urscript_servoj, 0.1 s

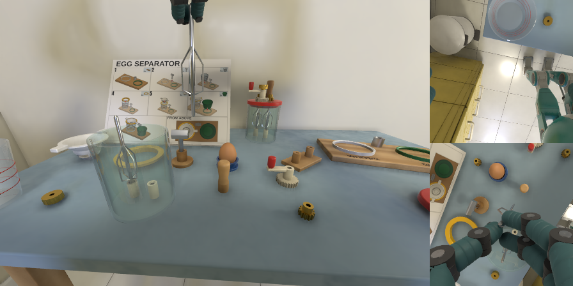R joints 136 39 -80 100 105 -98 -111, 436 2 282, 24 -17 -96, -93 -34 -17, 0, tips 0 -7 146, 12 9 147, -12 5 146. L joints 80 101 -24 111 -65 114 -48, 372 380 311, 0 0 -100, 0 -100 0, 126, tips 0 75 145, 12 -74 147, -12 -74 147. Torso joints 427. Base. Head -6 22. Camera 194 -10 197, 92 -10 -38, -11 -99 0
servoj([2.3800, 0.6894, -1.3927, 1.7372, 1.8312, -1.7101, -1.9301]) # right
rq_move(255) # right
set_thumb([0.000, -0.007, 0.146]) # right
set_index([0.012, 0.009, 0.147]) # right
set_middle([-0.012, 0.005, 0.146]) # right
servoj([1.3900, 1.7559, -0.4223, 1.9335, -1.1279, 1.9983, -0.8374]) # left
rq_move(0) # left
set_thumb([0.000, 0.075, 0.145]) # left
set_index([0.012, -0.074, 0.147]) # left
set_middle([-0.012, -0.074, 0.147]) # left
set_torso([0.427])
set_base([0.000, 0.000, 0.0000])
set_head([-0.1063, 0.3880])

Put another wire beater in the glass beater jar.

servoj([2.3911, 0.5826, -1.3582, 1.6867, 1.8165, -1.6980, -1.9741]) # right
set_thumb([0.000, -0.005, 0.145]) # right
set_index([0.012, 0.005, 0.146]) # right
set_middle([-0.012, 0.004, 0.146]) # right
servoj([1.3896, 1.7563, -0.4220, 1.9334, -1.1272, 1.9974, -0.8378]) # left
set_base([0.000, 0.000, -0.0001])
